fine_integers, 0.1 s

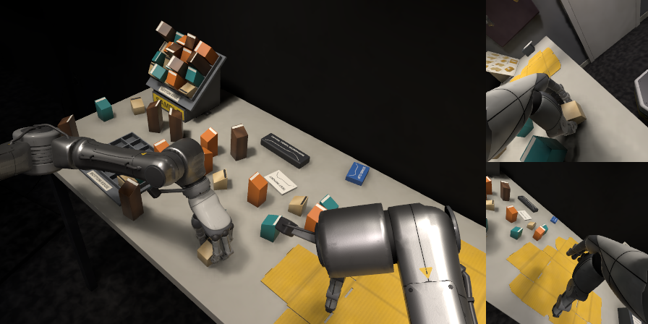R 523 -380 263, 0 0 -100, 100 0 0, 104, tips 9 -10 133, 25 112 135, 6 113 135, -11 113 131. L 560 -65 33, 0 0 -100, 16 99 0, 35, tips 14 -23 134, 26 -74 136, 6 -75 136, -11 -44 71. Base. Camera 97 -459 830, 63 43 -65, 60 -80 5
52327,-37990,26349,-22193,-22206,18,10370,876,-998,13307,2486,11226,13491,649,11269,13534,-1137,11309,13134,56004,-6529,3291,2468,31309,-40,3530,1402,-2311,13450,2581,-7418,13613,650,-7505,13561,-1090,-4373,7081,0,0,0

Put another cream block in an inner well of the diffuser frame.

52340,-37963,26353,-22204,-22216,24,10370,877,-993,13308,2491,11222,13493,655,11266,13535,-1140,11305,13136,56043,-6460,3353,2464,31302,-36,2089,1450,-3199,13248,2528,-6883,13459,649,-7204,13411,-1090,-4371,7089,0,1,0
